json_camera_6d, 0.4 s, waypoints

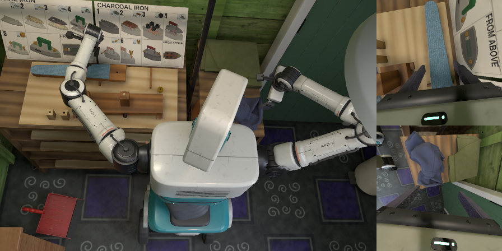R 327 -140 1373, -4 8 100, 32 -94 9, 128. L -485 -272 1546, -41 37 83, -1 -91 40, 93. Base. Camera 1425, 11 -41 -91
{"right": {"position": [0.327, -0.140, 1.373], "rotation": [-0.948, -0.318, -0.016, 0.316, -0.945, 0.088], "gripper": 0.128}, "left": {"position": [-0.485, -0.272, 1.546], "rotation": [-0.914, -0.153, -0.376, -0.013, -0.914, 0.405], "gripper": 0.093}, "base": [0.000, 0.000, 0.000]}

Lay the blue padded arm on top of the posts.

{"right": {"position": [0.327, -0.140, 1.373], "rotation": [-0.948, -0.318, -0.016, 0.316, -0.945, 0.088], "gripper": 0.128}, "left": {"position": [-0.498, -0.254, 1.582], "rotation": [-0.914, -0.156, -0.374, -0.009, -0.914, 0.405], "gripper": 0.093}, "base": [0.000, 0.000, 0.000]}
